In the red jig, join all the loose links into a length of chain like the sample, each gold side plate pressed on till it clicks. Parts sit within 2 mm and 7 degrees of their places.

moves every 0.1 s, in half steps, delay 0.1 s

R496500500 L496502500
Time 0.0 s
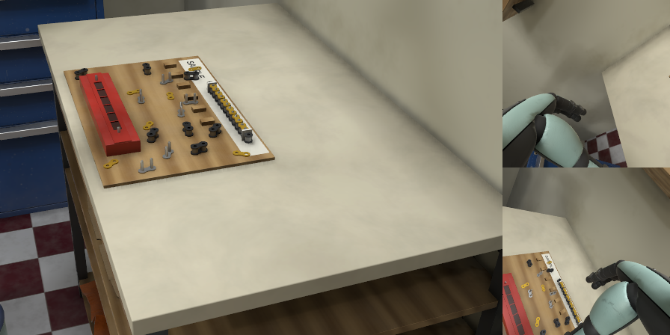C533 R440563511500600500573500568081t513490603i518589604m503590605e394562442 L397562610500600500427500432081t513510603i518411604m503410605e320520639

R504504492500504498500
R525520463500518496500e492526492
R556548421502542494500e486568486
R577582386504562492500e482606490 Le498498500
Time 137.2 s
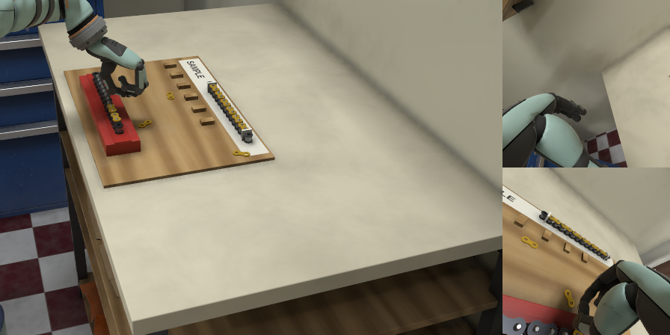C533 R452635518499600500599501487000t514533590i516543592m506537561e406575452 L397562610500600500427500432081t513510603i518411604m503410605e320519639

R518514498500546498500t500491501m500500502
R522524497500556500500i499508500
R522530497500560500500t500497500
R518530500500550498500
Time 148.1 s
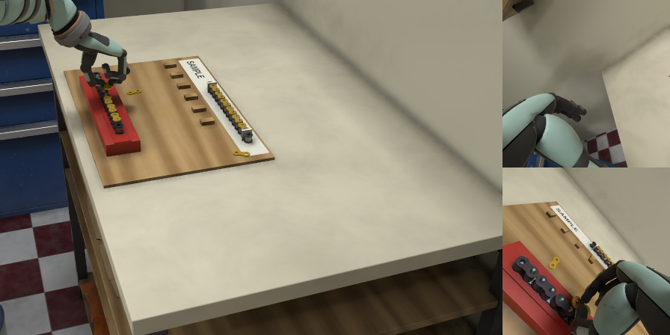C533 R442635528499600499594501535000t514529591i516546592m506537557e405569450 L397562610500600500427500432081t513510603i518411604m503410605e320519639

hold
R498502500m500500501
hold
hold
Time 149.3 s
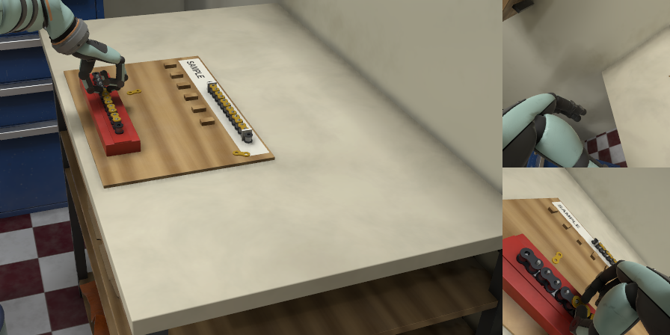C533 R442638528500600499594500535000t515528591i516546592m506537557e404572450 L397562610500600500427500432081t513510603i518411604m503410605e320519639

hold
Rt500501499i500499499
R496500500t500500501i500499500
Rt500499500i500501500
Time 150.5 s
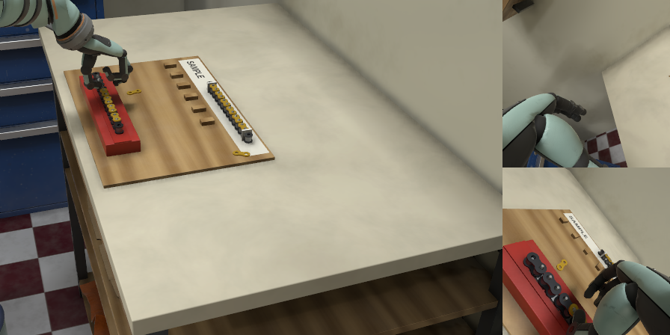C533 R443636530500600499585501553011t515523591i515555592m506536561e404569450 L397562610500600500427500432081t513510603i518411604m503410605e320519639

R511502538502424500500m500500501
R515500538502420500500e527480529
R519498536502420500500e524538521
R517504538502420500500
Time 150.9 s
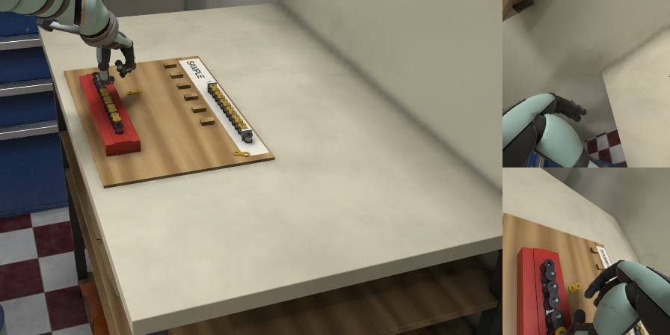C533 R447635538500600499543501590011t515523591i514555592m506536562e409562455 L397562610500600500427500432081t513510603i518411604m503410605e320519639

R513512540502418500500
R511520538502422500500
R509526534502432500500
R505528526500450500500
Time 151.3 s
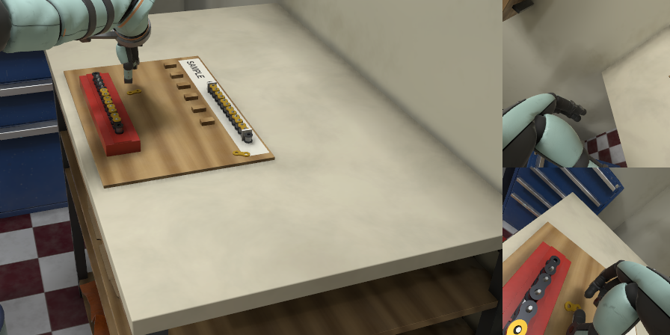C533 R450639546500600500485500599011t515523591i514555592m506536562e414582463 L397562609500600500427500432081t513510603i518411604m503410605e320519639

R502526518500468498500
R500520508500484498500
R498512500
hold
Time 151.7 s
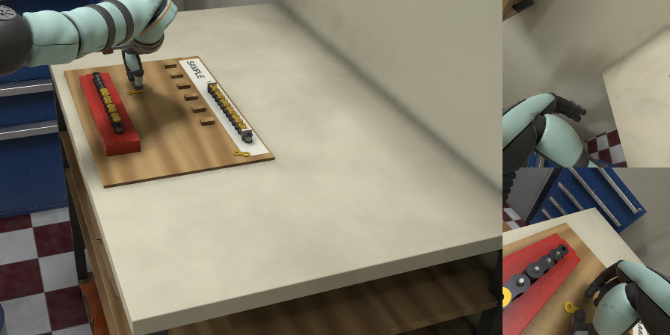C533 R451644549500600501464499593011t515523591i514555592m506536562e418591471 L397562610500600500427500432081t513510603i518411604m503410605e320519639

R498502500
hold
hold
R498508498
R498516498t500503500i500497500
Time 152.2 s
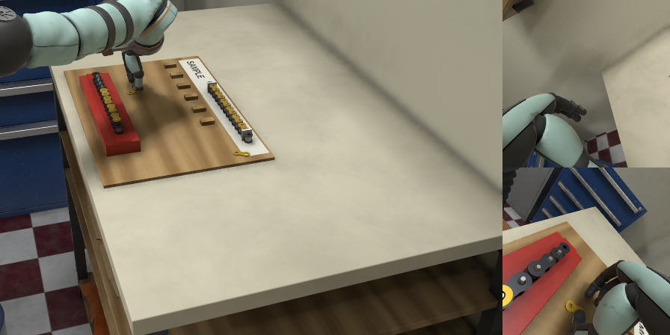C533 R451644549500600500465500594011t515523591i514555592m506536562e418592471 L397562610500600500427500432081t513510603i518411604m503410605e320519639

R498518500t500505500i501495500
R498514500i501495500
Ri501495500
Ri500495500
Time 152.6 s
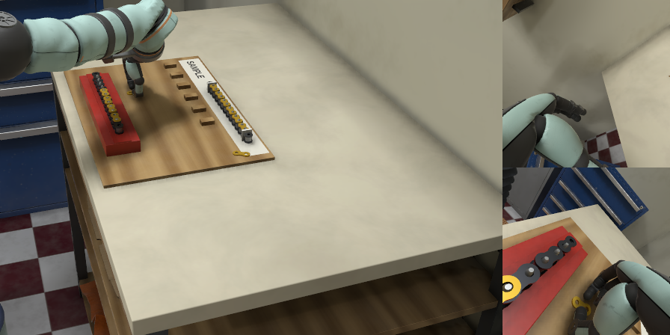C533 R451647549500600501465499594005t515527591i515551592m506536562e417594472 L397562610500600500427500432081t513510603i518411604m503410605e320519639

Rt500501500i500495500
Rt500502500i500495500
Rt500503500i501495500
Rt500502500i500497500
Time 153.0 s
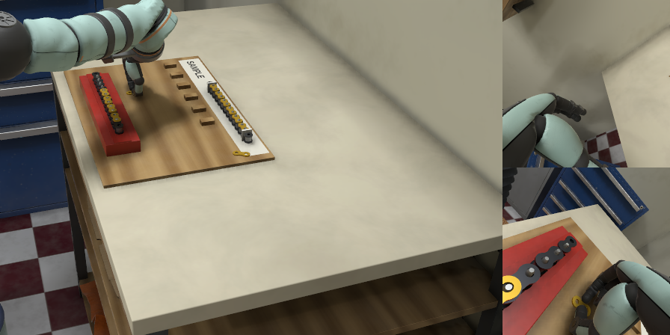C533 R451647549500600500465500594000t515528591i515546592m506536562e417594472 L397562610500600500427500432081t513510603i518411604m503410605e320519639

Rt500502498i500498498
Rt500503497i500497497m500500497
Rt500505497i501496497
Ri501495498
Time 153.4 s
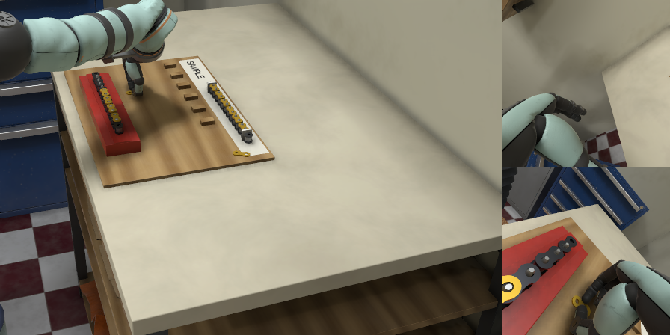C533 R451647549500600500465500594000t515528591i516546592m506537561e417594472 L397562610500600500427500432081t513510603i518411604m503410605e320519639

Rt500504499m500500497
R496498500
R496494500500502500500
R498488498500504500500m500500498
R496482498500508500500
